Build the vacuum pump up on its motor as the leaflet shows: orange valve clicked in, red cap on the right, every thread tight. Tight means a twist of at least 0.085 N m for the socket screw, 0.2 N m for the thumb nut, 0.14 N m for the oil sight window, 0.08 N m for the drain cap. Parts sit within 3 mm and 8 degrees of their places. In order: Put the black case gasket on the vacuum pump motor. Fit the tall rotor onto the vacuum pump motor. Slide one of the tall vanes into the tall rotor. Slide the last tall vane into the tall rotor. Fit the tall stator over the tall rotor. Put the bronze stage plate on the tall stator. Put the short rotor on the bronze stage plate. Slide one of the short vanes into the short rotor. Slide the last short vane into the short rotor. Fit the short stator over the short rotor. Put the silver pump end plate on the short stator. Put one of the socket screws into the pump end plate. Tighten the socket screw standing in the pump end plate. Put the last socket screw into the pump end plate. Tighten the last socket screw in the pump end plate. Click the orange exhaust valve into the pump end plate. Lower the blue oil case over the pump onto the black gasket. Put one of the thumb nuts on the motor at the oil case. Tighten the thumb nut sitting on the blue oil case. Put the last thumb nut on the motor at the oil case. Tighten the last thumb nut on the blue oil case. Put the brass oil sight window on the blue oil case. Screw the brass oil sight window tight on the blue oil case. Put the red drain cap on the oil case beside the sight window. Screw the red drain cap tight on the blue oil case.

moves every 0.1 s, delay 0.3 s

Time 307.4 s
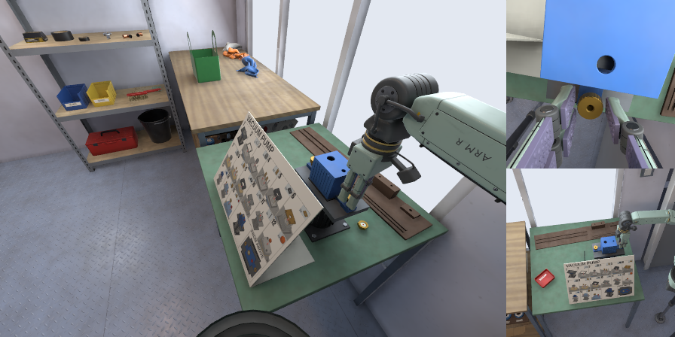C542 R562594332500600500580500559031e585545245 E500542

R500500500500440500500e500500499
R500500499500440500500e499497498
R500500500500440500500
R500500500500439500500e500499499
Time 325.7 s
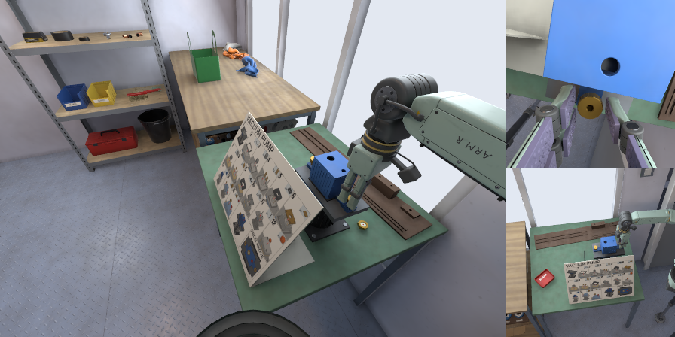C542 R561595332500600500583500556031e583541244 E500542

R500500500500442500500
R500500500500442500500
R500500499500442500500e502505501
R500501500500442500500
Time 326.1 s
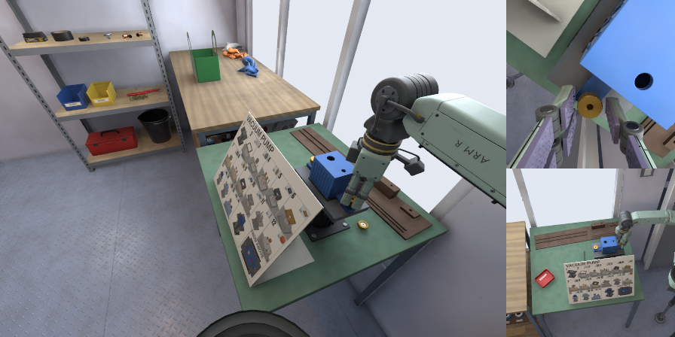C542 R561594332500600500543500590031e585547245 E500542

R500500499500442500500e499497499
R500500500500440500500e500501500
R501499500500441500500e499497499
R500500500500441500500e500500500
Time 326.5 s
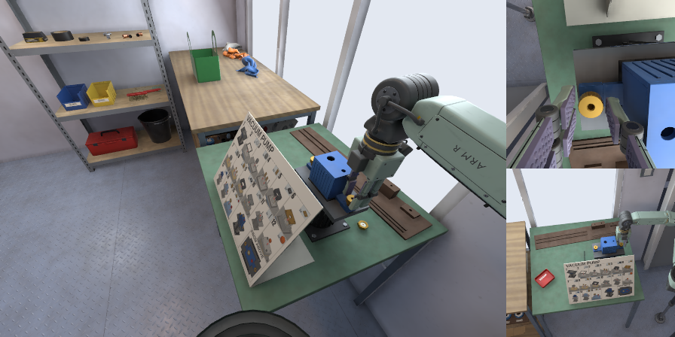C542 R561595332500600500462500593031e587552247 E500542

R500500500500442500500e499497499
R500500500500441500500e500500499
R500500500500442500500e501503500
R500500500500441500500e500500500
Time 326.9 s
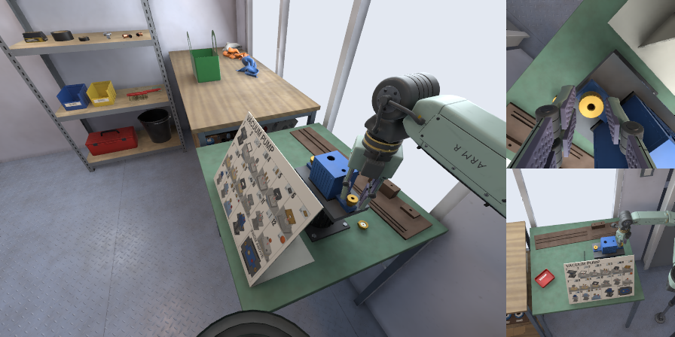C542 R562594332500600500406500534031e587551247 E500542

R500500500500440500500
R500500500500441500500e500499499
R500500500500441501500e500500500
R500499500500442500500e498493498
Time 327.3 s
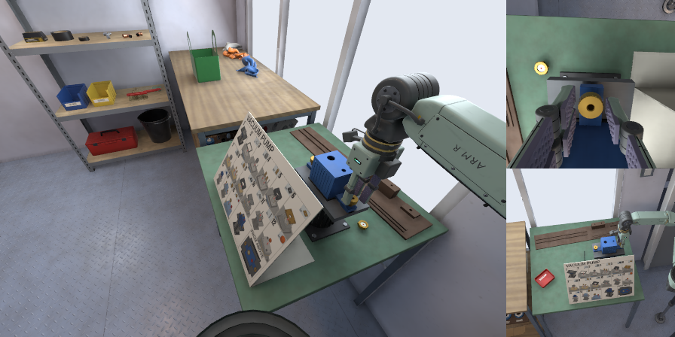C542 R561594332500600500412500452031e587552247 E500542

R500500500500441500500e500501502
R500500500500440500500e500499500
R500500500500441500500e501503501
R500500500500442500500e499496499
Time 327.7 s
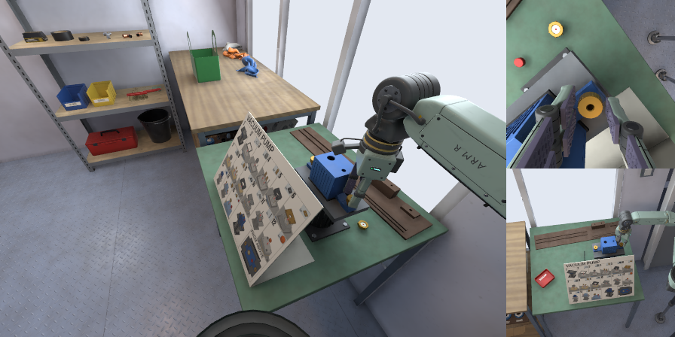C542 R561594332500600500476500403031e587552247 E500542

R500500500500442500500e500500500
R500500500500440500500e500500500
R500500501500440500500e500500501
R500500501500440500500
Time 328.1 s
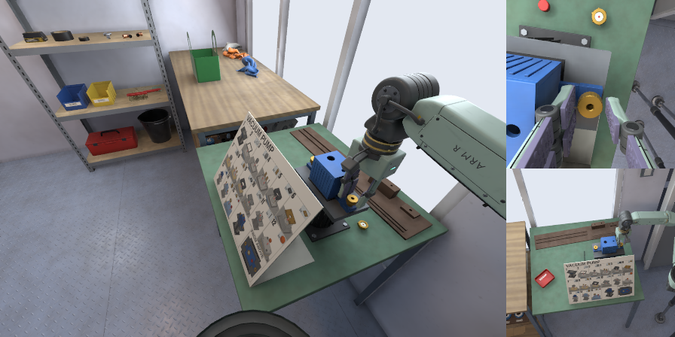C542 R561594332500600500558500418031e587552247 E500542

R500500501500444500469
R500501500500464500500
R500500500500486500500
hold
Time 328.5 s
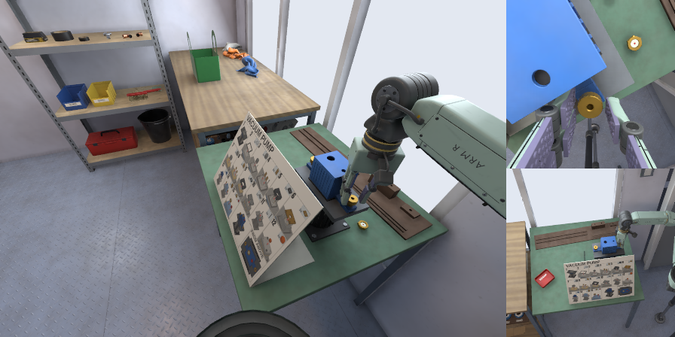C542 R562594332500600500600500491031e587553247 E500542

hold
hold
hold
hold
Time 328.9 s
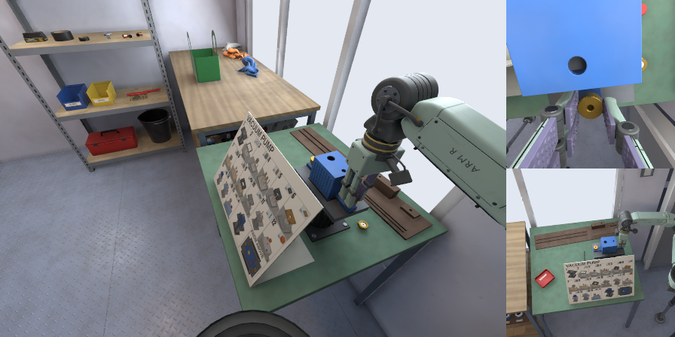C542 R561594332500600500597500523024e588557249 E500542

hold
hold
R501500500500524500500e497488496
R501500500500548500500
R500500500500560500500
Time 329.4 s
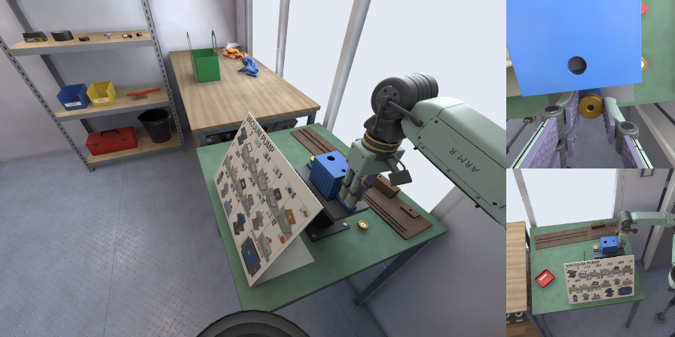C542 R561594332500600500597500523024e588557249 E500542

R500500500500560500500
R500500500500560500500e492476494
R500500500499560500500
R500500500499559500500e496490498
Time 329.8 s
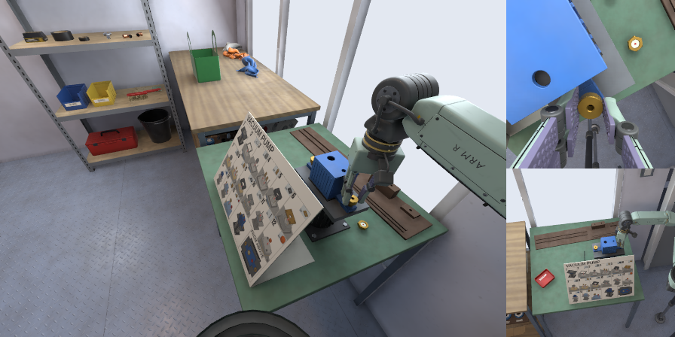C542 R562594332500600500595500470024e587551247 E500542

R500500500500560500500e499499500
R499500500500561499500e501503501
R499500500500560499500e499498501
R499500501500560500500e500500501
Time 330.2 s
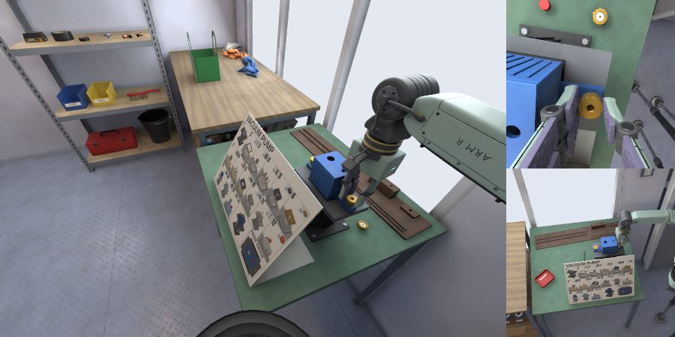C542 R562595332499600500540500408024e584543245 E500542

R499500501500559500500e501502501
R499500501500560500500e500500501
R499500501500559500500e500500500
R500500501500559500500e499498500
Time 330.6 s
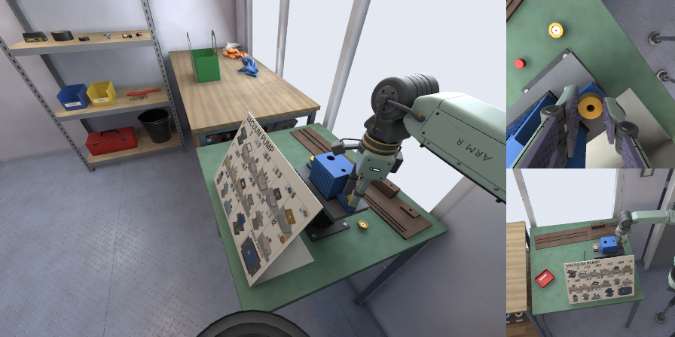C542 R562594332500600500456500410024e584543244 E500542

R500500502500560500500e500499500
R500500502501560500500e500499499
R500500502501559500500e502504501
R500500502501560500500e499499500
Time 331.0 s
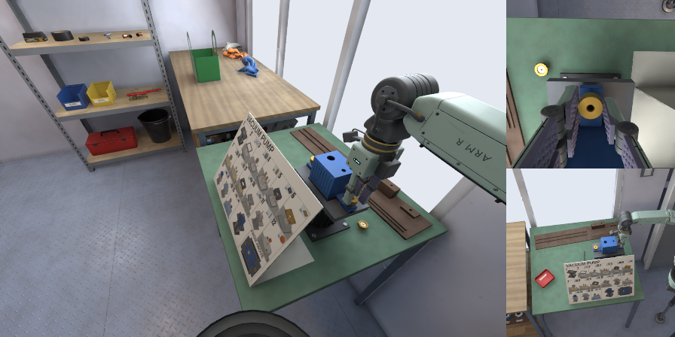C542 R561594332500600500404500474024e584543245 E500542

R500500502500561500500e501502500
R501500502500560500500e500500501
R501500502500560500500e501502501
R501500501500560499500e499498500
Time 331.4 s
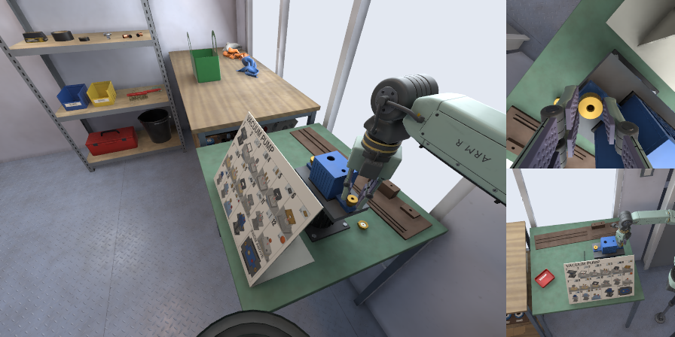C542 R561595332500600500417500556024e584543245 E500542

R501500501500556499500e501503501
R501500501500537499500
R501500501500514500500
hold
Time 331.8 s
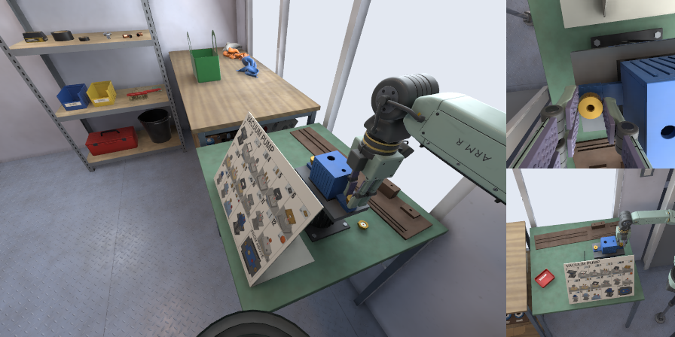C542 R561595332500600500487500599024e584543245 E500542

hold
R500500501500501500510
R500500501500501500507
hold
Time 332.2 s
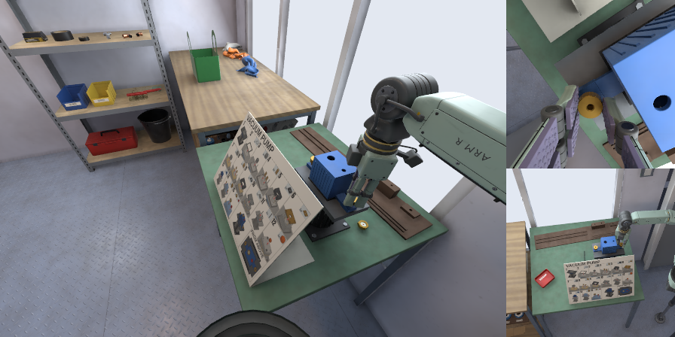C542 R561594332500600500520500598024e584544245 E500542

hold
hold
hold
R500485500
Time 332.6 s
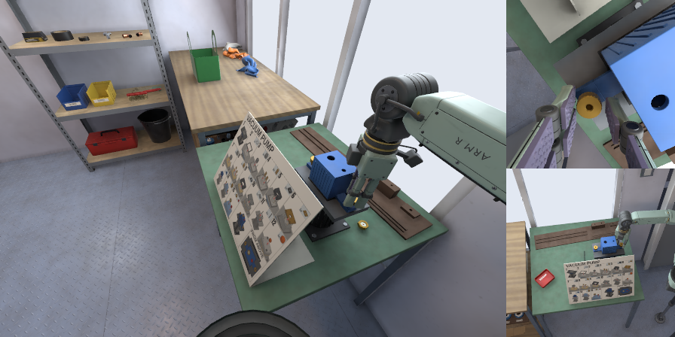C542 R561594332500600500521500598031e584543245 E500542

R501469500500499500500e497491502
R503458499500497500500e498494504
R508460499500493500517e498496505
R518468500500484500500
R526479502500474500500
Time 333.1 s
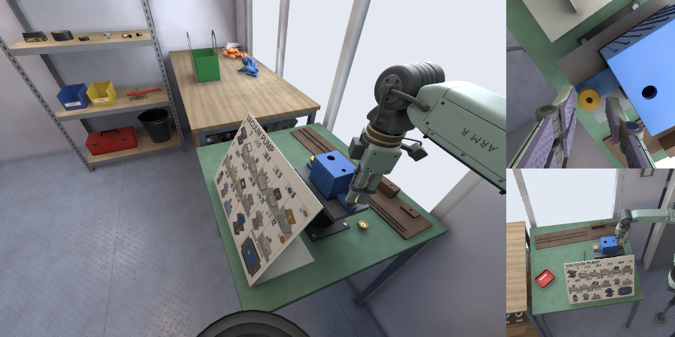C542 R562588332500600500520500598031e583541245 E500542

R529499505500467500500
R527517508500464500500e506515505
R524531511500461499500e506516504
R523538512500459499500e506518505
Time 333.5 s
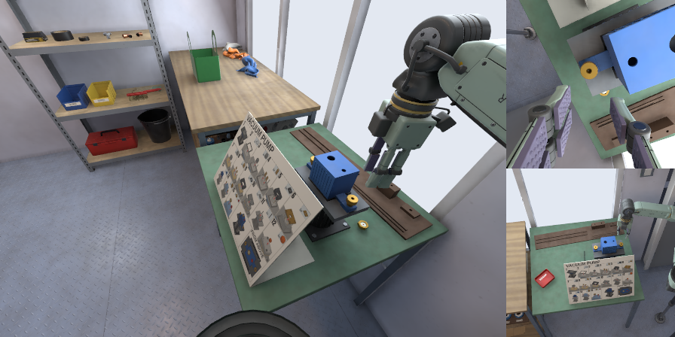C542 R568575332500600500499500600044e583542247 E500542

R520542512500459500500e505515503
R518545511500459500500e505517503
R516549510501459499500
R514550508501460499500
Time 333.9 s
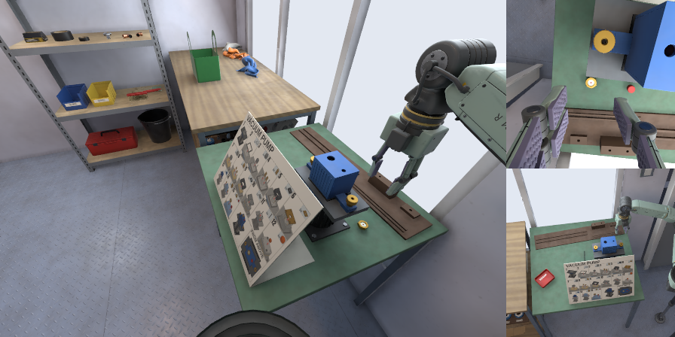C542 R579585336500600500446500584048e586549249 E500542

R512551506501460500500
R510548505500463500500
R507542503500470500500
R503534501500479500500
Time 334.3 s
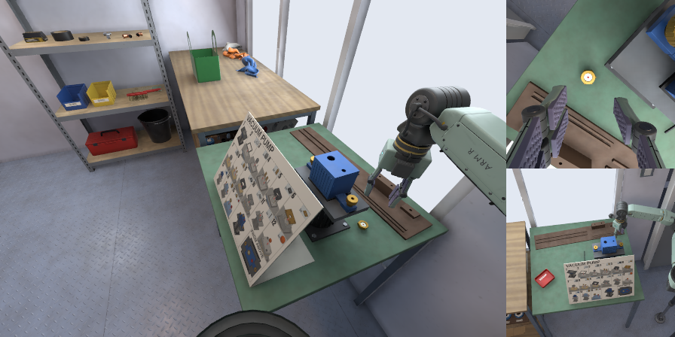C542 R585605340500600500408500540048e588559251 E500542

R499528498501488500500
R496523497
R496514498
R498505499
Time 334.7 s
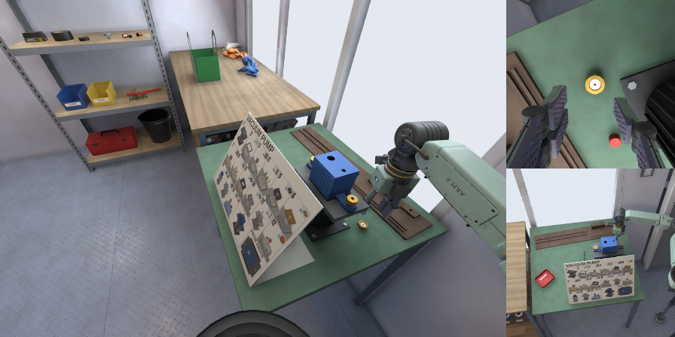C542 R588623342499600500400499498048e590569252 E500542

hold
hold
R499509500500501499500
R498518501500503499500
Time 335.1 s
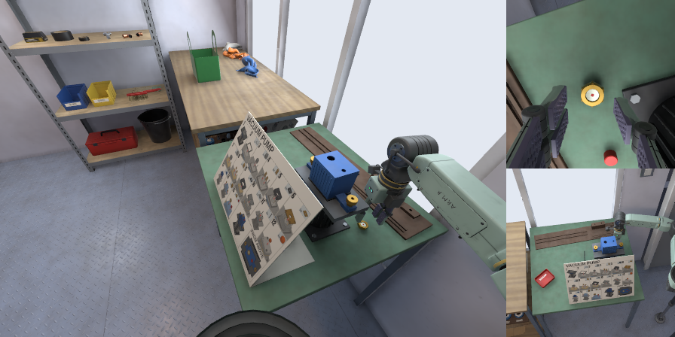C542 R587629341499600500400499493048e590572250 E500542

R498521501
R499517500
R499510500
R500503500
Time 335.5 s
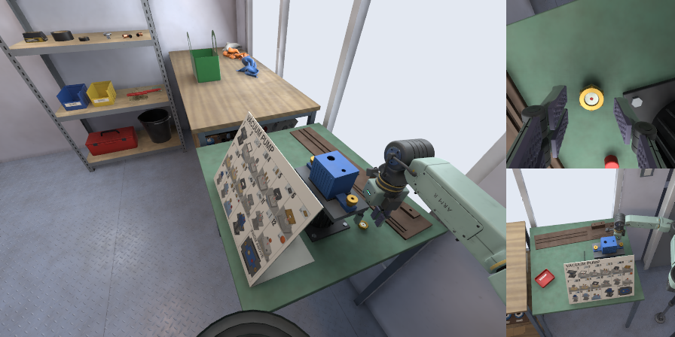C542 R587633341500600500400500495048e590574250 E500542

hold
R500500500500500500460
R500500500500500500460
R500500500500500500460
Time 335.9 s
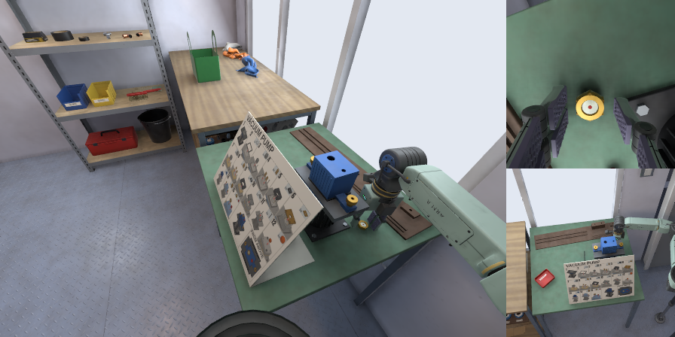C542 R586637341500600500400500496048e590576250 E500542

R500500500500500500460
R500500500500500500464
hold
hold
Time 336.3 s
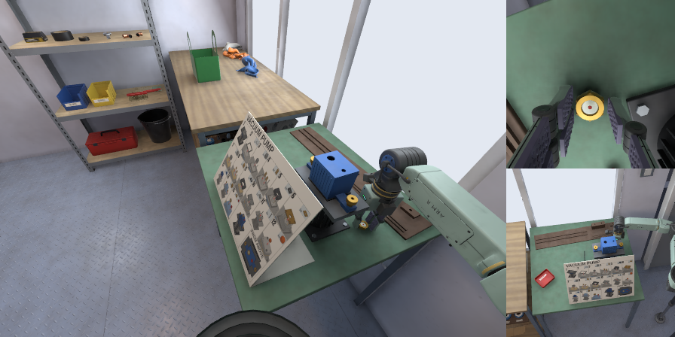C542 R586637341500600500400500496031e590576250 E500542

hold
hold
hold
R502492500
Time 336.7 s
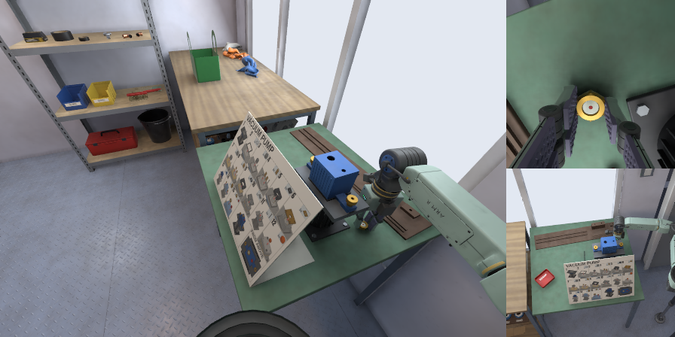C542 R586637341500600500400500496027e590576250 E500542

R504484500
R506479500
R505479501
R502479503500497500500
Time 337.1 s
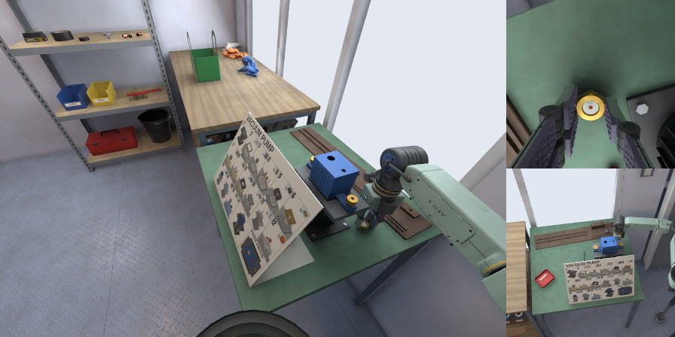C542 R587635341500600500400500496026e590576250 E500542

R499476506500493500500
R494473510499486500500
R489468515499479500500
R484461521500472500500
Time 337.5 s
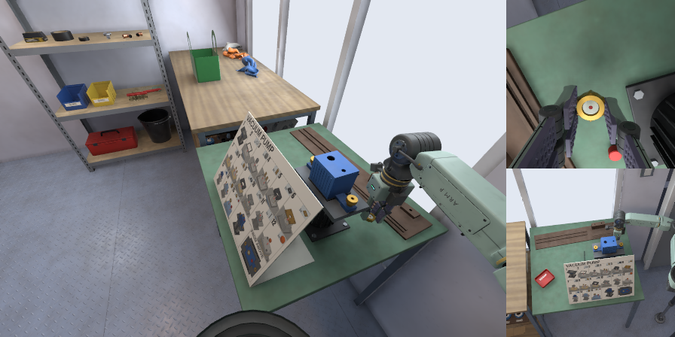C542 R588626342500600501400500493026e590571251 E500542

R481455524500467500500
R480452525500465500500e490474529
R479451526500464501500e486467529
R479451527500464500500e484470531
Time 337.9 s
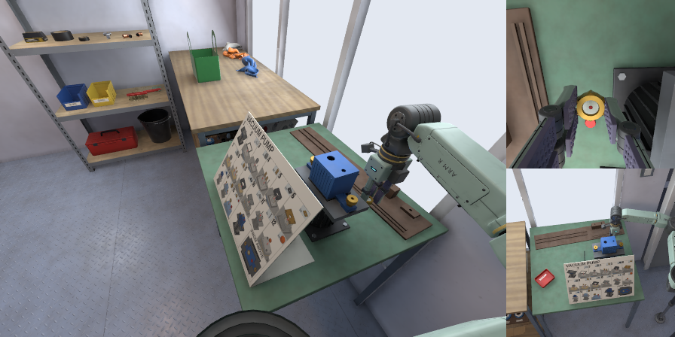C542 R583612349500600500408500461026e589565258 E500542

R479452525500464500500
R479454524500464500500
R478458519500466500500
R473468507500468500500
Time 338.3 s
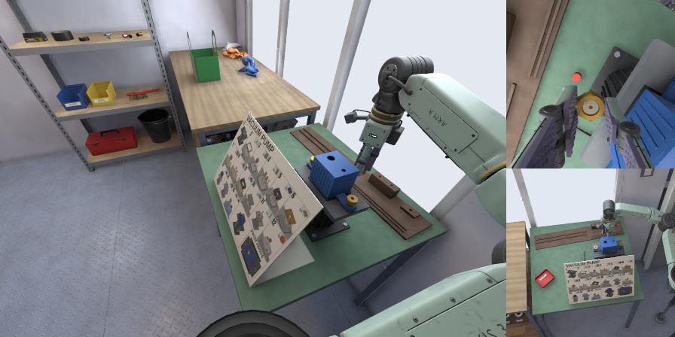C542 R575592360500600500439500421026e584553270 E500542

R467478494501471500500
R465489482501475500500
R468497477500480500500
R476505481499486501500e504497487
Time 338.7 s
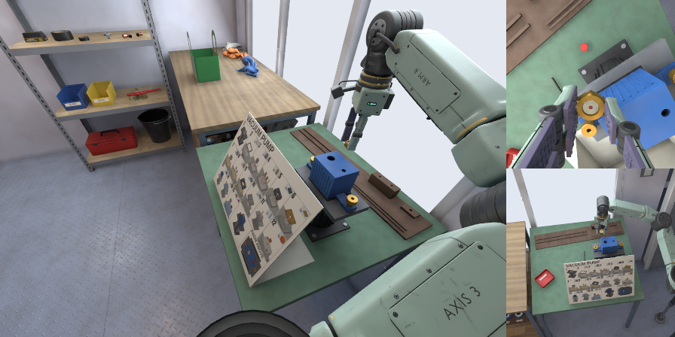C542 R565576365500600500483500402026e577546281 E500542

R485508488499491501500e501492488
R494507494e500493492
R498503498
hold
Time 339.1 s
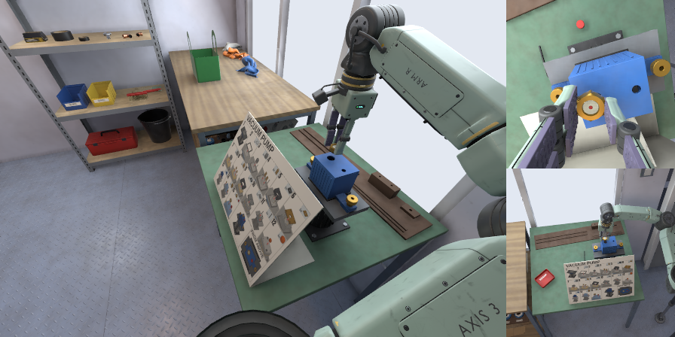C542 R553575357500600500509500400026e579545276 E500542

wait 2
R501503500
R501507500
R500508500
R500506500
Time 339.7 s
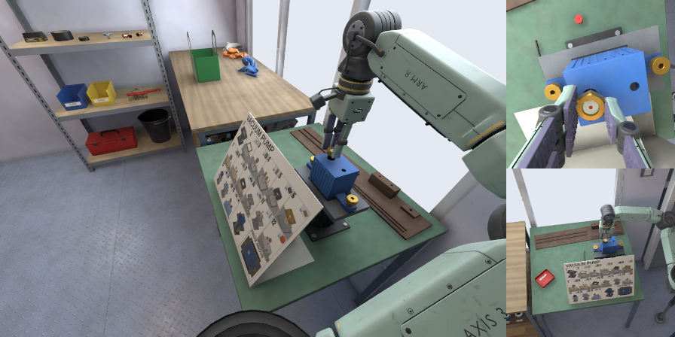C542 R552577356500600500511500401026e579543274 E500542

R500503500
hold
hold
R500501500500523500500
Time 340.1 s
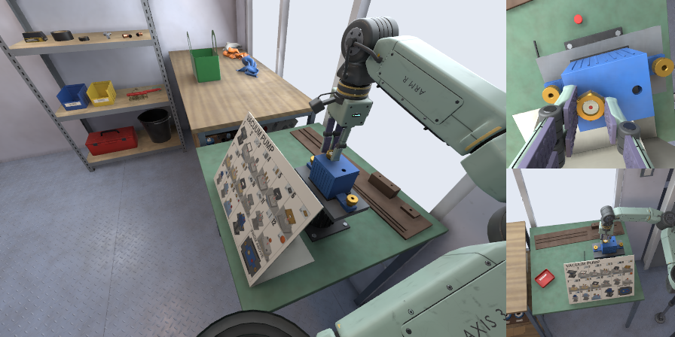C542 R552579356500600500510500401026e579544274 E500542

R500501500500547500500
R500501500500558500500
R500501500500559500500
R500501500500558500500e497491496
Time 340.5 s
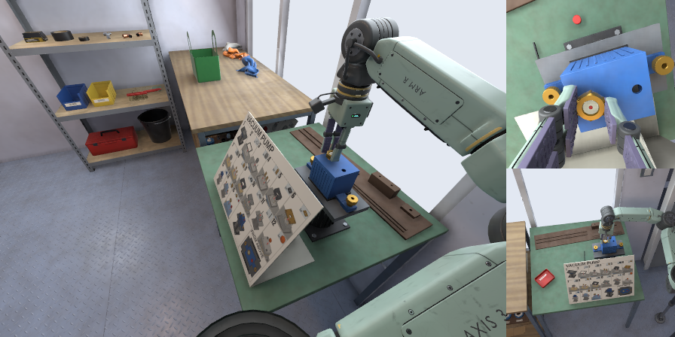C542 R552579356500600500499500400026e579543274 E500542

R500501500500560500500e498494497
R500501499500560500500e501501500
R500501499500560500500
R500501499500558500500e501501500
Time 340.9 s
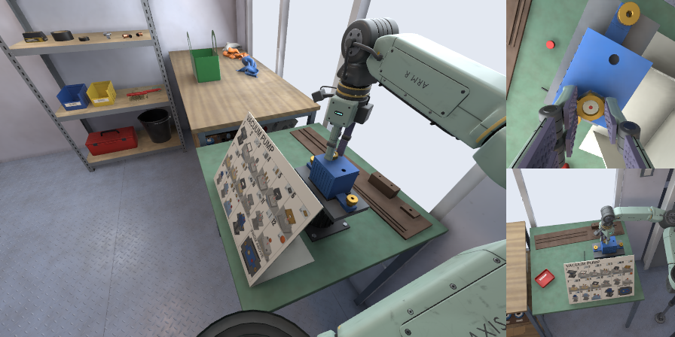C542 R552579357500600500425500434026e577538272 E500542

R500501499500559500500e500501500
R500501499500559500500e501503501
R500501499500559500500e499498500
R500501500500558500500e501501501
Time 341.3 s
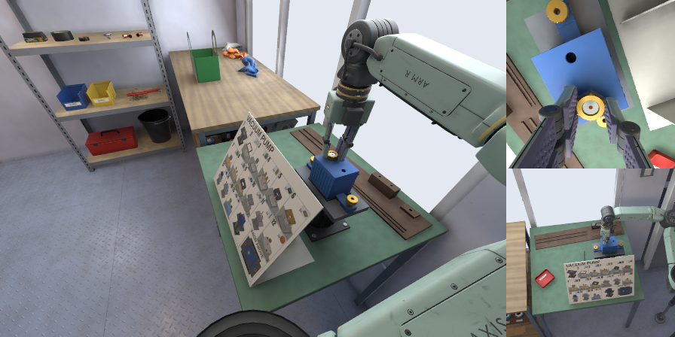C542 R552580356500600500401500514026e577537271 E500542

R500501500500560500500e500500500
R500501500500559500500e502505501
R500501500500560500500e500500500
R500501500500560500500e501503501
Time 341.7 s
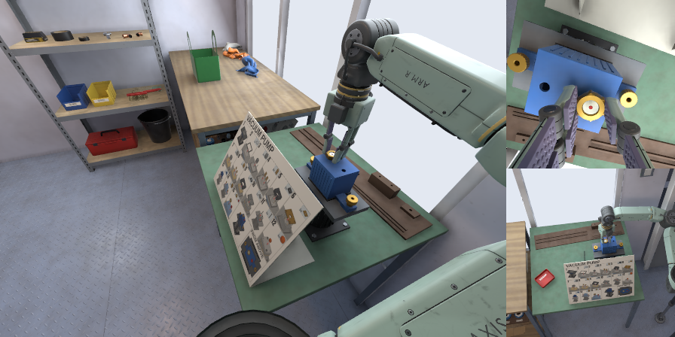C542 R552580356500600500444500583026e577537271 E500542

R500501500500559500500e499498500
R500500500500559500500e501502501
R500500500500555500500
R500500500500535500500e499498500
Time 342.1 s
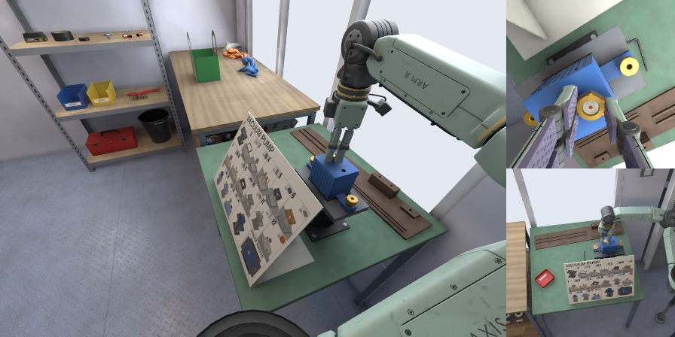C542 R552580356500600500526500597026e577538271 E500542

R500500500500515500511
hold
hold
hold
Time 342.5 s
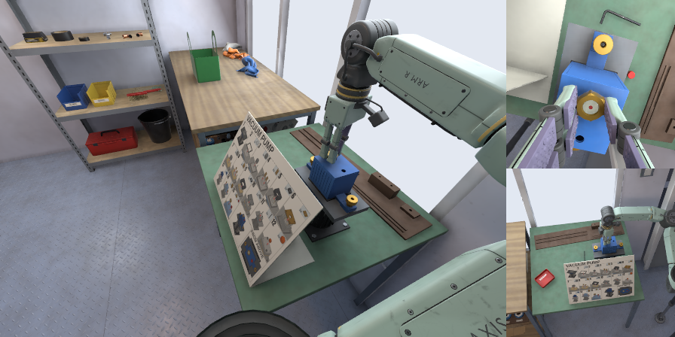C542 R552580356500600500583500555026e577537271 E500542

hold
hold
R500500500500476500500
R500500501500452500500
R500501501500440500500
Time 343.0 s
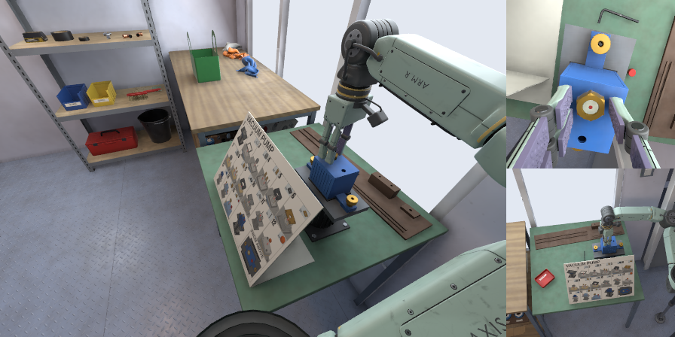C542 R552580356500600500585500553038e577537271 E500542

R500501500500439500500
R499500500500439500500
R500500500500438500500e502510505
R500500501500439500500e501505502
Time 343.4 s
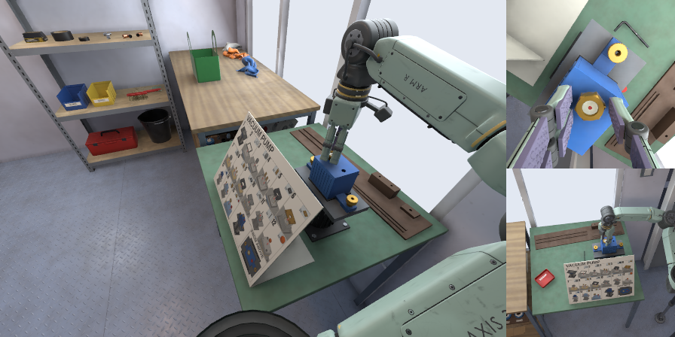C542 R552580356500600500545500589038e578542273 E500542

R500500500500439500500e500501501
R500500500500439500500e500499500
R500500500500439500500
R500500500500440500500e499497499
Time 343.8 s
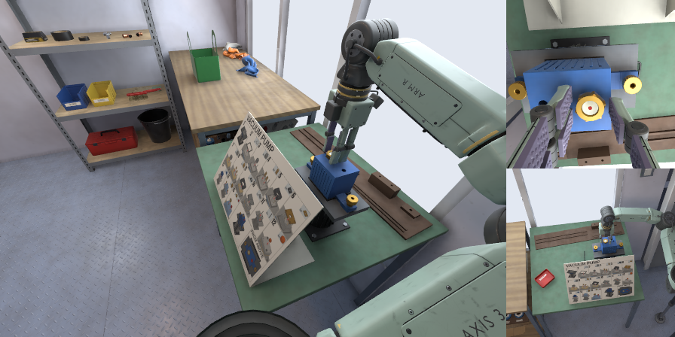C542 R552580356500600500460500592038e580546275 E500542

R500500500500440500500
R500500500500439500500e499496498
R500500500500439500500e500500500
R500500500500439500500e501503501
